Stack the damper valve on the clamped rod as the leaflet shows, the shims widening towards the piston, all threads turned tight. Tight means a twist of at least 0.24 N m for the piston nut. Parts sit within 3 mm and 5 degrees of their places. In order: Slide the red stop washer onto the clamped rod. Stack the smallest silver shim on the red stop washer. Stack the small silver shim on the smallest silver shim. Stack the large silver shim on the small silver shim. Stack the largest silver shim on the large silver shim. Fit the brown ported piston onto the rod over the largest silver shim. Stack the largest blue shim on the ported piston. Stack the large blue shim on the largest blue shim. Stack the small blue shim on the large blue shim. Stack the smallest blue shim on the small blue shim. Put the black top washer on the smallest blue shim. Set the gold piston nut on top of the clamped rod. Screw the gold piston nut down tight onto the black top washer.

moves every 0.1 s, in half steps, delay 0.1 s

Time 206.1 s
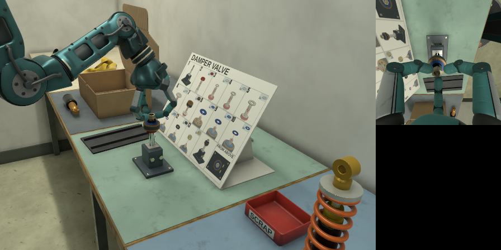C525 R479586446500600500400500491023t500480637i517510636m483510636e420547398

R500502500501476499500i496498500m504498500
R499500501501566499500t500502498i498499498m502499498
R499500501500616500500t500506496i494497495m506497495
R501500501500626500500
R500500500500624500500t500501499i499499500m502499500
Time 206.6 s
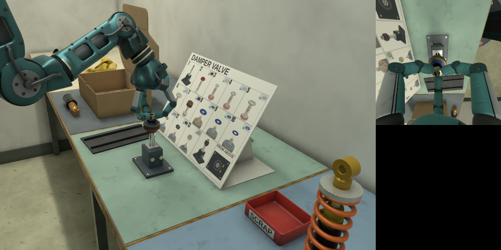C525 R479586446500600500401500514016t500482636i513507634m486508635e420547398

R501498499500608500500t500498501i502501503m499501502
R500498497500526500500t500497501i503502502m498501501
R500500497500436500500t500496500i504502501m498501500
R499502499500386500500t500498500m498501500
R499500499500374500500t500504500i498499500m503498500
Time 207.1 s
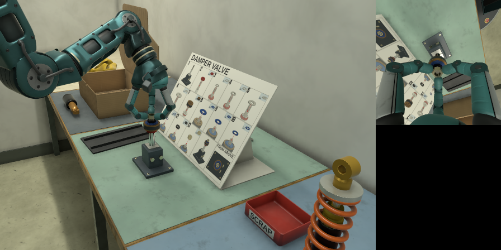C525 R479587446500600500407500537022t500478636i516509636m484509636e423545404

R500498500500374500500t500503499i498499499m502499499
R501498501501390499500t500505498i494497497m506497497
R501500501503472497500t500508495i491495494m509495493
R499500501501564499500t500510494i489494492m511493491
R499500501500614500500t500507495i493496495m509495493
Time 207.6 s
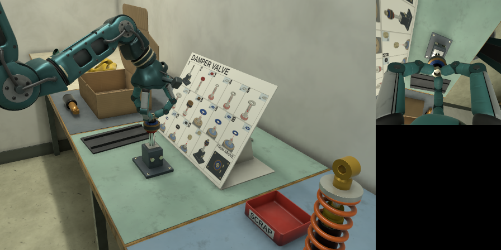C525 R479586446500600500404500471016t500482636i512507634m486508636e418548395

R500500503500624500500t500504498i496498498m505497497
R501500501501626499500t500501499i499499499m502499499
R501500499500610497500t500499500i501500500m499500500
R501500499499526499500t500498500i501501500m499501500
R501500499499434501500t500498500i502501500m498501500
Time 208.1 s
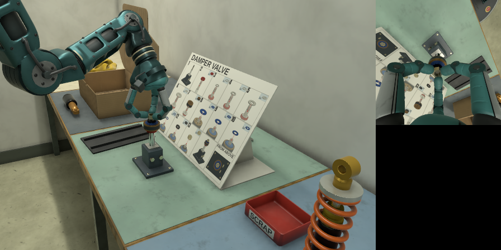C525 R479586446501600500424501565017t500481636i512507634m485509636e425544406

R499500499500384503500t500498500i502501500
R500500497500376500500t500503501i502501502m502499501
R500500500501376499500t500502500i500500501m501499499
R501498501501390499500t500505498i496498499m506497497
R500500503501472499500t500508495i491495494m510494493
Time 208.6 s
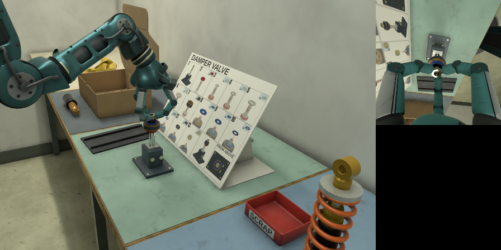C525 R479587446500600499404500472020t500480637i515508635m485509636e419547396

R499500501501564499500t500510494i489494492m511494492
R499500501501614499500t500506496i493496495m509495494
R500500500501624499500t500505497i494497496m507496495
R500500500500626500500t500502499i498499499m502499499
R501500499500610500500t500499500i501500500m499500500
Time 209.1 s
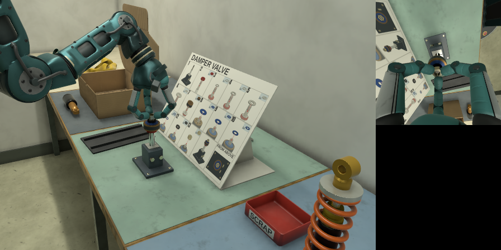C525 R479587446501600500406500535015t500482635i512507634m486508635e421546401

R501500499500526500500t500498500i502501500
R500500497500436500500t500497500i502501500m498501500
R499500499500386500500i502501500
R499500499500376500500t500503501i502501502m499501501
R500500500500374500500t500502500i500500501m501499500
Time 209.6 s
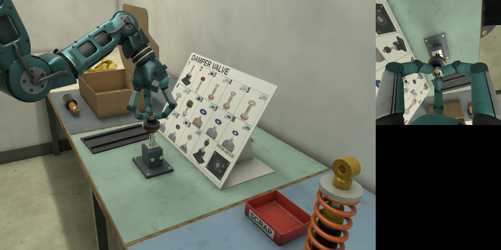C525 R479587446500600500401500516021t500479636i514508634m484509635e421546401

R501498501501388499500t500505498i496498498m505497497
R500500503501472499500t500508495i491495494m510494494
R499500501501564499500t500510494i489494492m511494492
R499500501501614499500t500507496i493496496m508495495
R500500500501624499500t500506497i494496497m507496496
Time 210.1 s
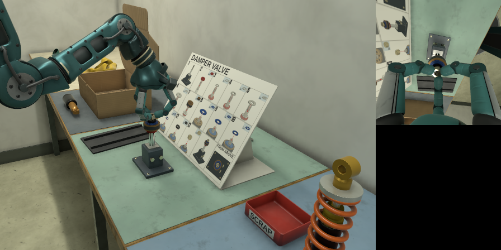C525 R479587446500600500400500492015t500483635i512507633m486508634e419547396

R500500500500626500500t500502499i498499499m503499499
R501500499500610500500t500499500i501500500m499500500
R501500499500526500500t500498500i502501500
R501500499500434500500t500497500i502501500m498501500
R499500499500386500500i502501500
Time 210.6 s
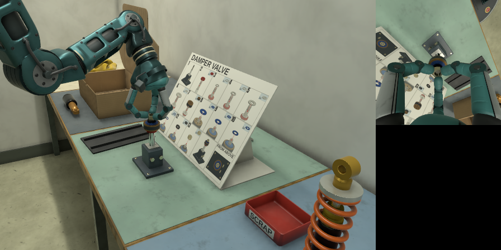C525 R479587446500600500416500555017t500481636i513508634m485509635e425544406

R499500499500376500500t500503501i502501503m498501502
R499500499500374500500t500502500i500500501m501499500
R501500501501390499500t500506497i495497498m506497497
R500500503501472499500t500509494i490494493m511494493
R500500503501564499500t500510494i489494492m511494492
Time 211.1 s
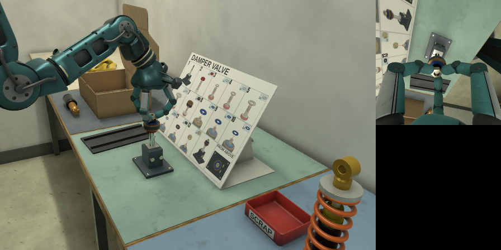C525 R479587446500600499408500460016t500482636i512507634m486508635e418547395

R499498501501614499500t500508496i493496496m509495494
R499498501501624499500t500506497i494497497m507496496
R500498500501624499500t500502499i498499499m503498499
R501498501500616500500t500499500i501500500m500500499
R501498499499576499500t500498500i501501500m499501500
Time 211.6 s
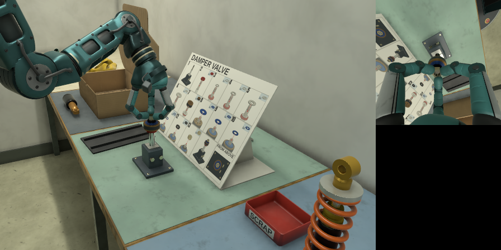C525 R479587446500600501416500555015t500483636i512507634m486508635e423545404

Rt500498499i502501499m498501499
R499500499500504500500t500498499
R500500500501500501500i502501500
hold
R501500501500492500500
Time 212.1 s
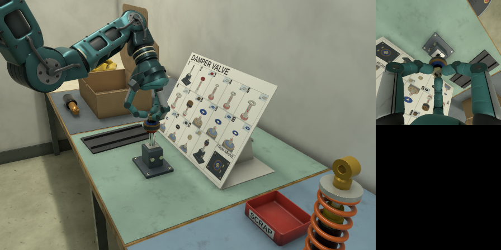C525 R479587446501600500431500573020t500480635i514508634m484510635e426543408

R501502501499450501500
R499502501499404501500t500500501i502501501m499500501
R499500499500380500500t500499501i503502501m499501501
R499498499501376499500t500502501i500500502m500500502
R500498497501376499500t500505501i498499502m503498501
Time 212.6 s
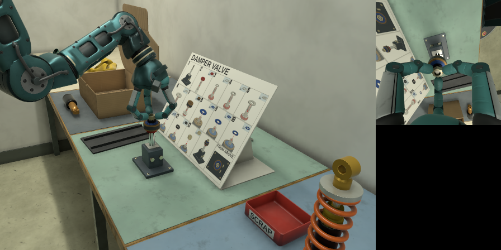C525 R479587446500600500401500514023t500479636i516509635m483510635e422546401

R501500499501392499500t500502501
R500500500500476500500i501500500m501500500
R499502501500564500500t500502498i498499498m502499498
R499502501500614500500t500506496i494496495m506496495
R500500500500624500500t500507495i491495494m508495494
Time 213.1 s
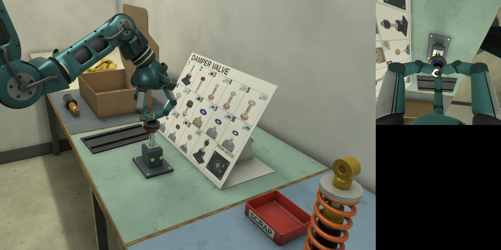C525 R479587446500600500400500491018t500482637i515508636m486508635e419547396

R500498500500626500500t500504497i495497497m504497497
R501498499499610499500t500500499i501501500m499500500
R501498499499526499500t500497501i505503502m496503502
R499498499500434500500t500496501i506503502m495503502
R497500497500386500500t500496501i505503502
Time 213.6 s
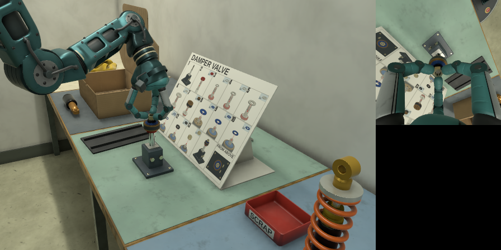C525 R479587447500600500416500555020t500481636i515509635m484509636e425544407

R499500499500376500500t500504500i498499500m502499500
R500500500500374500500t500503499i498499499m502499499
R501500501501390499500t500506497i494496496m506496496
R501500501501474499500t500508495i491495494m509495494
R500500500503566500500t500509494i489494492m511494492
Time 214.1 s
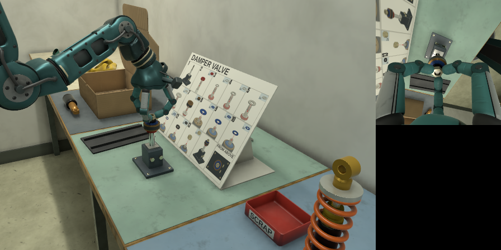C525 R479587446500600499409500460017t500482636i514508634m486508635e418547395

R497500500501614499500i492495495
R499500501500624500500t500507496i493496496m508496495
R500500500500624500500t500502499i498499499m503498499
R500498500500610500500t500499500i501500500m499500500
R500500500499526499500t500498500i502501500m499501500
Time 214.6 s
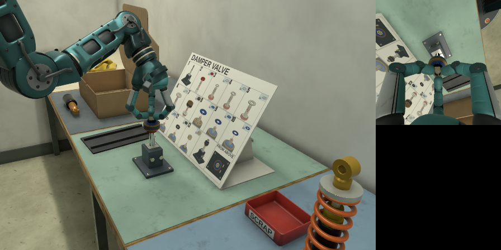C525 R479587446500600501416500555015t500483635i513507634m486508635e423545404

R499500499500434500500t500498500i502501500m498501500
R497500497500384500500
R500498497500376500500t500500501i500500503m500500502
R500500500500376500500t500502500i500500501m501499500
R501500501501392499500t500506497i495497498m506497497
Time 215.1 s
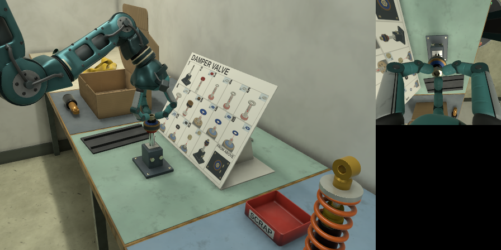C525 R479587446500600500400500493020t500480636i515508635m484509636e420547399

R501500501501474499500t500510494i491495493m510494493
R500500500501564499500t500510494i490494493m510494493
R499500501500614500500t500508497i493496496m509495495
R499500501500624500500t500506497i494497496m507496496
R500500500500626500500t500502499i498499499m502499499
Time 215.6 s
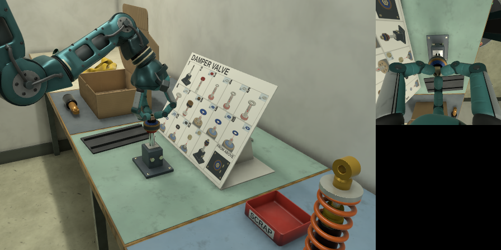C525 R479587446500600500401500514014t500484635i512507634m487508635e420547398

R500500500500610500500t500499500i501500500m500500499
R500500500499526499500t500498500i501501500m499501500
R499502499500434500500t500497499i502501499m498501499
R499500499500384500500i502501500m498501500
R500498497500376500500t500500501i502501502m498501502
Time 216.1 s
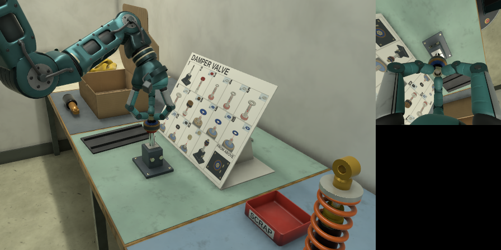C525 R479587446500600500407500536019t500481635i514508634m485509634e423545404

R501498499500376500500t500505499i497498500m504498499
R501500501501392499500t500509497i492495496m509495496
R501502501501474499500t500511494i488493492m512493492
R499502501501564499500
R499502501500614500500t500507496i492495495m509495495
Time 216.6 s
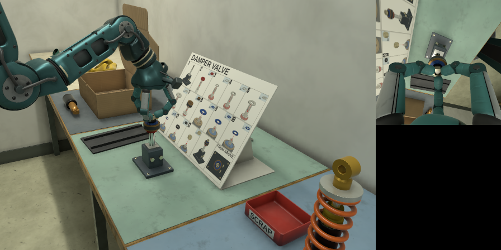C525 R479587446500600500404500471014t500483635i512507634m486508634e418547395

R499502501500624500500t500506497i493496496m507496496
R500502500500628500500t500502499i498499499m503499499
R500502500499610499500t500499500i501500500m499500500
R500502500499528499500t500498500i501501500m499501500
R499502499499436501500t500498500i502501500m498501500
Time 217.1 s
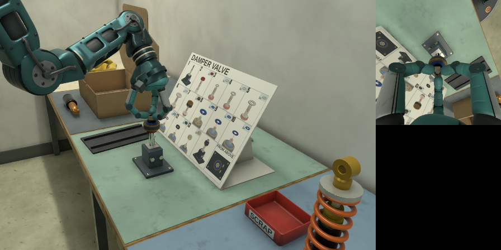C525 R479587447501600500423500564016t500483636i513507634m486508635e425544406

R500500497499386501500t500498500i502501500m498501500
R500498497500376500500t500501501i502501502m499501502
R500500500500376500500t500505498i496498499m505497498
R500500500501392499500t500509496i491495496m509495495
R500500500501474499500t500511494i488493492m512493492
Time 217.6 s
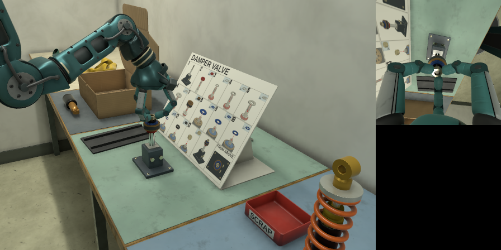C525 R479587446500600499404500471017t500482636i513508635m486508635e419547396

R500500500501564499500
R499500501500614500500m511494493
R500500500500626500500t500507496i492496495m508495495
R500500500500626500500t500502498i497498498m503498498
R500500500500616500500t500499500i501500500m499500500
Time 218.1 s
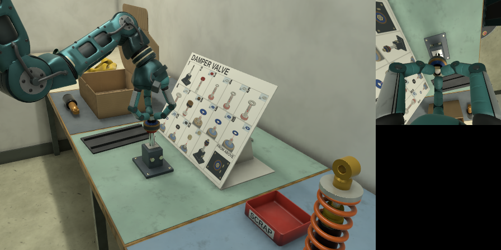C525 R479587446500600500407500536014t500483636i512507635m487508635e421546401

R501500499499576499500t500498500i501501500m499501500
Rt500498500i502501500m498501500
Rt500497500i502501500m498501500
Rt500498500i502501500
R500500500501492501500m499501500
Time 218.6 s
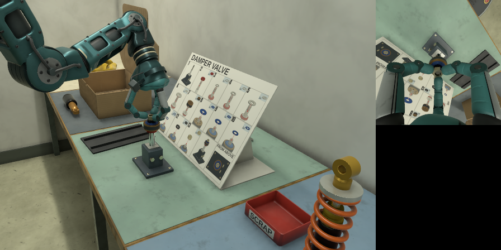C525 R479587446501600500431501573020t500480636i514508635m484509635e427543408

R499502501501450501500m499501499
R499502501500406500500i502501500m499500500
R499500499500380500500i502501501m499501501
R500498497500376500500t500503501i499499502m501500502
R500498497501376499500t500505500i497498501m503498501
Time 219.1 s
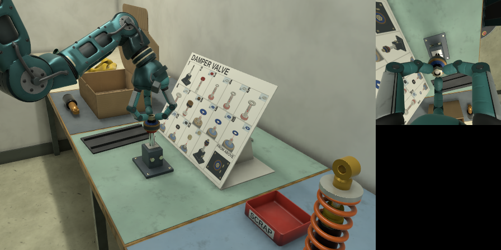C525 R479587446499600500401500514023t500479636i517510635m483510635e422546401

R500500500501392499500t500500501
R500500500501474499500t500501499i499500499m501500499
R500500500500566500500t500503497i497498497m503498497
R499500501500614500500t500509495i492495494m508495494
R500500503500624500500t500510494i490494493m510494493
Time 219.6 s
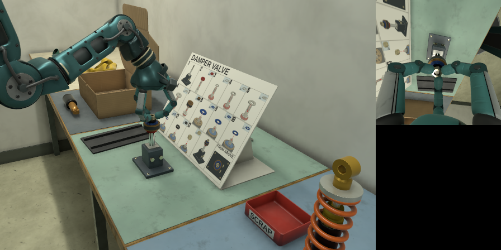C525 R479587446500600500400500492017t500482636i513508635m486508635e419547396

R500500500500626500500t500506497i494497496m506496496
R500500500499610499500t500500499i501500500m500500499
R501500499499526499500t500496501i505503502m496502502
R500500500500434500500i506504502m495503502
R499500499500384500500t500496501i506504502m495503502
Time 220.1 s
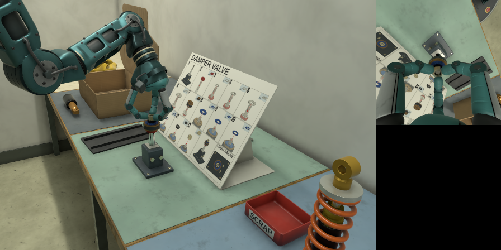C525 R479587447500600500417500555019t500481636i515509635m485509635e425544406

R499498499500376500500t500504500i498499501m502499501
R500498497500374500500t500503499i498499499m502499499
R503500500501390499500t500506497i493496496m507496496
R501502501501474499500t500508495i491495493m509495493
R499500501501566499500t500509494i489494492m511494492
